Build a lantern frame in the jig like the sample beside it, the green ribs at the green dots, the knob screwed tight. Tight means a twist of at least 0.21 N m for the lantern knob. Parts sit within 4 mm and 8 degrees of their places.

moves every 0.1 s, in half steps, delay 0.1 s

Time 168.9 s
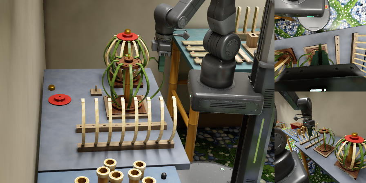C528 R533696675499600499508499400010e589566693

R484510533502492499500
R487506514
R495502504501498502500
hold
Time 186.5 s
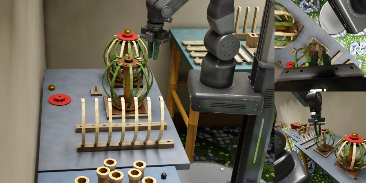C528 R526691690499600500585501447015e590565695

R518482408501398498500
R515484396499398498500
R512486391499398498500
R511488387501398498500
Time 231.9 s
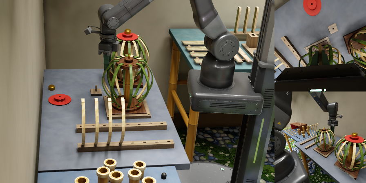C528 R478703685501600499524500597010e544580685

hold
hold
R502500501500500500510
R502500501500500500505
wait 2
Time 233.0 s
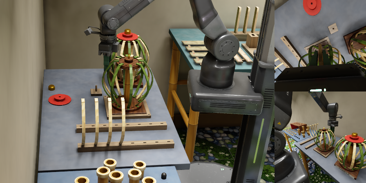C528 R478704685501600499524501597015e544580685

R483462507500498500500
R478454504500496500509
R486454485500482500500
R495460458500464500500
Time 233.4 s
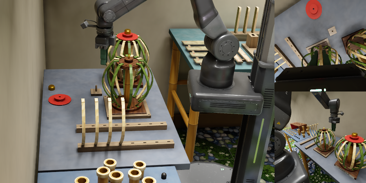C528 R474696686501600499521501598015e545579686

R508464423500450500500
R518466398502440501500
R526466383501436502500
R529468378500436500500
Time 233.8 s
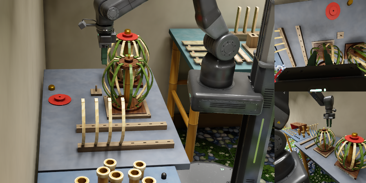C528 R476688668500600501482499598024e550577681

R531470378500436500500
R533472379502434499500
R535474378502432499500
R537478378499432498500
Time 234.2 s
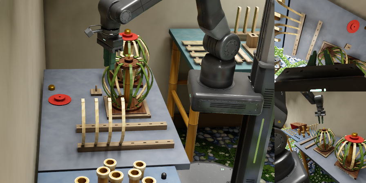C528 R482682641500600502437498578024e556577672

R539486379499430498500
R539496379501430498500
R538512380501430498500
R534528383501434498500
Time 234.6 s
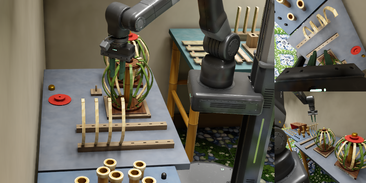C528 R490680615500600504407499536024e559579661

R532546392502440499500
R529560401500448500500
R521564426499462498500
R511562458499476498500
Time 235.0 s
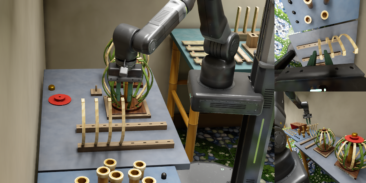C528 R496691591499600505400500494024e558587645

R504554491498488501500
R500548516
R499540525500500500500
R498534521500500500476
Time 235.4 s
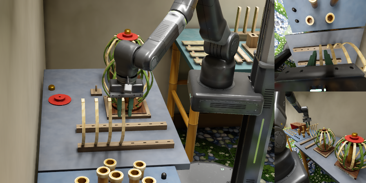C528 R497703590499600505401500486024e555593639

R497520513
hold
hold
R502498501
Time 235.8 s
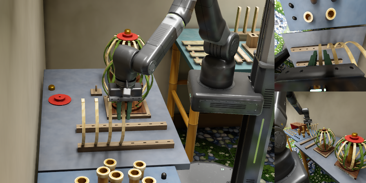C528 R496706592499600505401500486011e554594639

hold
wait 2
R502484501
R502470501
R501452504
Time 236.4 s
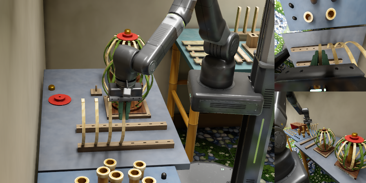C528 R497706592499600505401500486010e554593639

R501446510500504500500
R495446535500510500500
R489450565500516500500
R478458595498530501500
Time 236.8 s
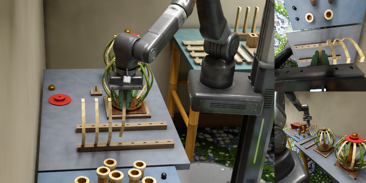C528 R496695595499600505401500489010e556589644

R469468612498544501500
R458482617498558501500
R449494616498570501500
R442506615498576501500
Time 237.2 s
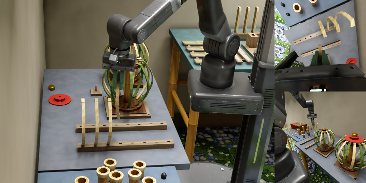C528 R489689617500600503402500520010e556582658

R441514616498574501500
R445520617498564501500
R455524614498554501500
R468526608500544500500
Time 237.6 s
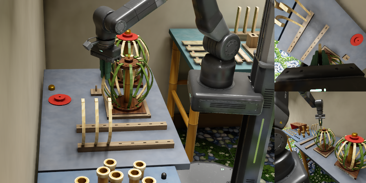C528 R477691642502600501426501567010e549581668

R481528597501534502500
R496524569501522502500
R507518540500514500500
R507510517
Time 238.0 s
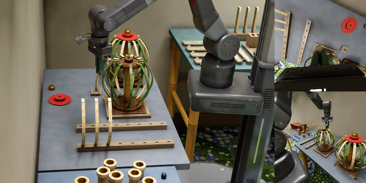C528 R472697662501600500446501584010e544582675

hold
R502498499
hold
hold
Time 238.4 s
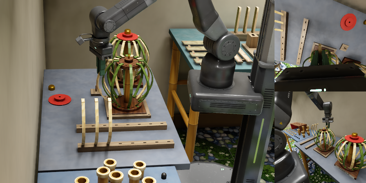C528 R473699664502600500449501586010e543582676

hold
R505498503
R510500506
R512500507
R510500508
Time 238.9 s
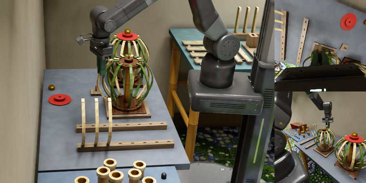C528 R473699664502600500449501586010e544582676

R510500508
R512500507
R512498507
R513498509
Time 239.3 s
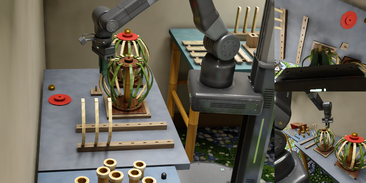C528 R475699665502600500449501586010e545581676

R513500509
R510500508
R510498508
R512498507
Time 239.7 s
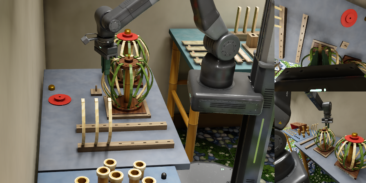C528 R477700666502600500449501586010e546580677

R512500507
R510500508
R508500506
R507502504
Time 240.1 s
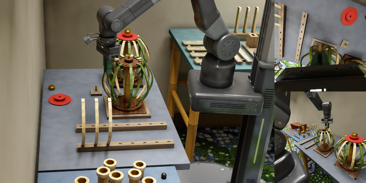C528 R479700668502600500449501586010e547580678

R505504503
R502504501
hold
R502502501
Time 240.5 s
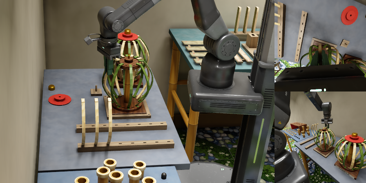C528 R480701668502600500449501586010e547580678

R506502500
R507504502
R506504500
R504504501
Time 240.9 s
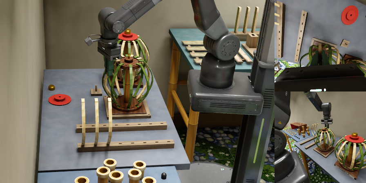C528 R481701668501600500449501586010e547580678

R504506501
R502508501
R502508501
R502506501
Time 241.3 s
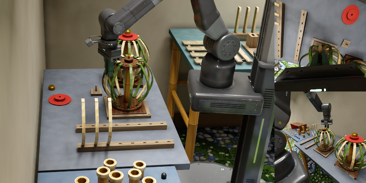C528 R481703668501600500449501586010e546580677

hold
R502502501
hold
hold
R502498501
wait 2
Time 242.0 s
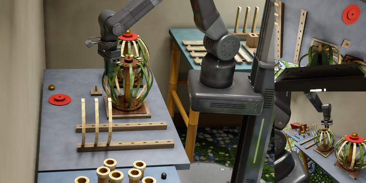C528 R481704668501600500449501586010e546580677

hold
R502498501500500500510
R502498501500500500505
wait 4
R500498500
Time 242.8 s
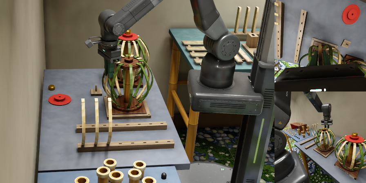C528 R481703668502600500449501586015e546580677

R498490499
R493478496
R485464492
R481456484500498500509
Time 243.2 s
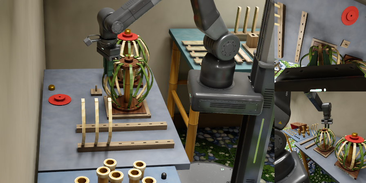C528 R479700667502600500449501586015e546580678

R485458467501490502500
R491464446501480502500
R501468419500470500500
R503470398500464500500
